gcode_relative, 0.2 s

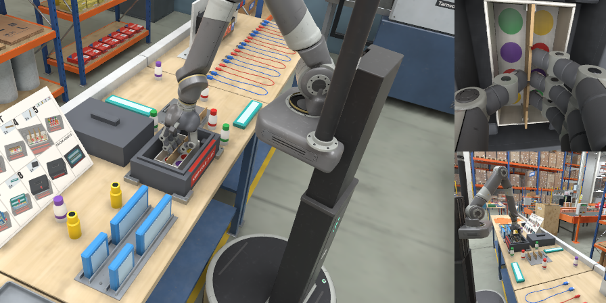R 398 233 85, 13 2 -99, 97 23 13, 0, tips 0 -15 176, 30 7 178, 0 7 178, -30 7 178. Base. Camera -308 1117 965, 39 -69 -61, -81 -57 12

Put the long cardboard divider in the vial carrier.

G91 G1 X0.2 Y0.1 Z-2.3
